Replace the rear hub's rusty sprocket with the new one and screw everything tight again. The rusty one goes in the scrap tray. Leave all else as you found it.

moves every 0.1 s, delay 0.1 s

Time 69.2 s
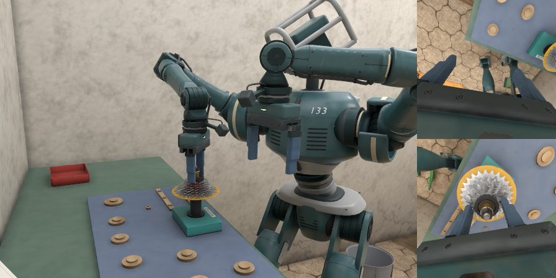C512 R490578479500600500478500402054e465504547 L532554424500600500449500586110e606507417

R500500500499441501500
R500500500499441501500e494512500
R500500500500441500500
R499500500500441500500
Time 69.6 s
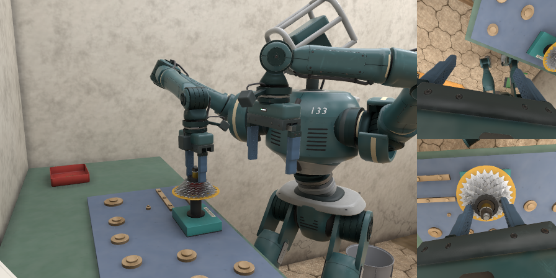C512 R490578479500600500562500422054e462510548 L532554424500600500449500586110e606507417

R500500500499441500500
R500500500499441500500
R500500500499442500500e501498500
R500500500499442500500
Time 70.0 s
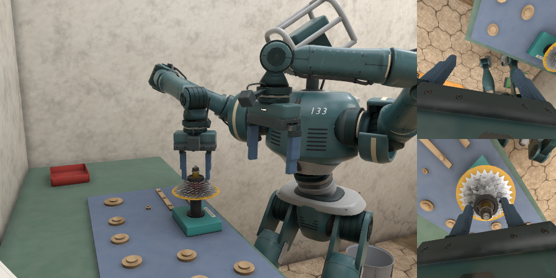C512 R490578479500600500600500501054e461513547 L532554424500600500449500586110e606507417

R500500500499441501500
R500500500499441501500e501498499
R500500500500441500500
R500500500500440500500e501498499
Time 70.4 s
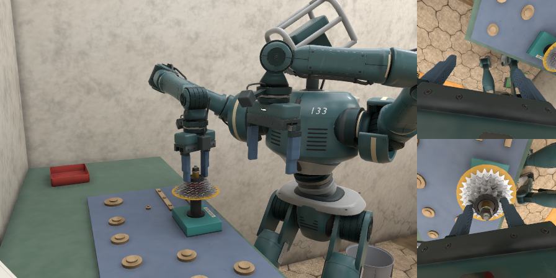C512 R490578479500600500563500578054e461512548 L532554424500600500449500586110e606507417

R500500500499441500500
R500500500499441500500
R500500500500441501500e501498500
R500500500500441501500
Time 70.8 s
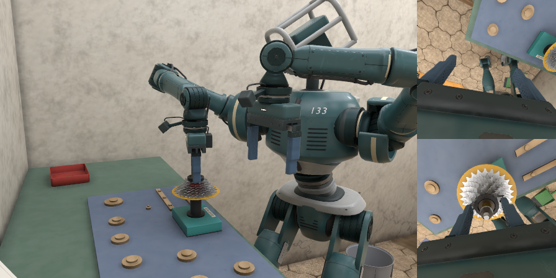C512 R490577479500600500478500598054e461513548 L532554424500600500449500586110e606507417

R501500500499441500500e500499500
R500500500499441500500
R500500500500449500482
R500500500500490500500
